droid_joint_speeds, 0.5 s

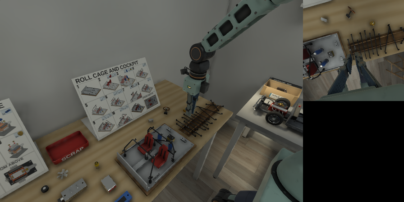R joints 7 22 -4 118 -3 40 -9, 442 -97 137, 0 -6 -100, 1 -100 6, 13. Torso joints 343. Base. Camera 170 442 596, 57 -58 -59, -69 -72 4

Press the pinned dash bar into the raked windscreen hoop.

[0.18, 0.33, 0.06, 0.00, 0.15, -0.31, -0.23, 0.91, 0.000, 0.000, 0.000, 0.000]
